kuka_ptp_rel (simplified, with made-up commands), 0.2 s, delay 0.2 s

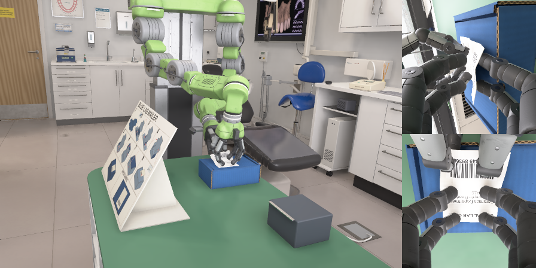R joints -16 35 38 19 48 -127 -29, 584 -39 831, -18 0 -98, 1 100 0, 24, tips 19 -20 147, 18 20 146, -18 20 146, -18 -19 146. L joints -43 -33 53 72 -33 -53 65, 529 -39 839, 88 -11 -45, -44 13 -89, 11, tips 18 17 144, 18 -10 143, -18 -11 143, -18 16 144. Torso joints 676. Base. Camera 1533 -516 1216, -89 36 -27, 36 93 3

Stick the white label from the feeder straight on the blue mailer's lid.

R: PTP_REL {A1 0.01, A2 0.04, A3 -0.07, A4 0.00, A5 -0.02, A6 0.04, A7 -0.03}
R: GRIP(24.5)
L: PTP_REL {A1 -0.04, A2 -0.17, A3 0.23, A4 0.16, A5 0.20, A6 -0.22, A7 -0.13}
L: GRIP(10.4)
L: SET_thumb({thumb_x 0.0, thumb_y 1.1, thumb_z 0.7})
L: SET_index({index_x 0.0, index_y -2.5, index_z 1.9})
L: SET_middle({middle_x 0.0, middle_y -2.5, middle_z 1.9})
L: SET_ring({ring_x 0.0, ring_y 3.7, ring_z 1.7})
